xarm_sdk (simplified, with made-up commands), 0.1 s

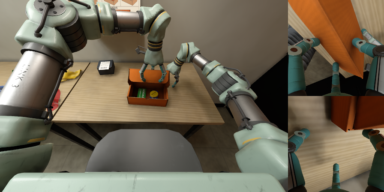R 649 -160 45, 3 34 -94, 52 79 31, 126, tips 0 -71 147, 62 35 146, -61 35 147. L 514 -46 189, 0 0 -100, 100 -8 0, 80, tips 0 48 146, 41 -24 147, -41 -24 147. Base. Head 0 50. Camera 104 -1 520, 64 0 -77, 0 -100 0
right.set_servo_cartesian([649.2, -160.0, 45.1, 162.0, -9.1, 149.5])
right.set_gripper_position(752)
right.move_thumb(0.0, -70.9, 146.8)
right.move_index(62.0, 34.9, 146.2)
right.move_middle(-60.9, 35.5, 147.0)
left.set_servo_cartesian([514.1, -46.2, 188.6, 180.0, 0.1, 85.1])
left.set_gripper_position(479)
left.move_thumb(0.0, 48.5, 146.1)
left.move_index(41.4, -24.5, 147.0)
left.move_middle(-40.7, -24.2, 146.7)
base.move(0.0, 0.0, 0.0)
head.move(0.0, 50.0)

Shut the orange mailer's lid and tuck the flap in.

right.set_servo_cartesian([649.0, -160.1, 45.2, 161.9, -9.1, 149.5])
right.set_gripper_position(753)
right.move_index(62.3, 34.8, 146.2)
right.move_middle(-61.1, 35.7, 146.9)
left.set_servo_cartesian([512.9, -46.1, 185.9, 180.0, 0.0, 85.1])
left.set_gripper_position(460)
left.move_thumb(0.0, 45.5, 146.1)
left.move_index(38.9, -22.5, 146.5)
left.move_middle(-38.2, -22.2, 146.1)
head.move(-0.1, 50.0)
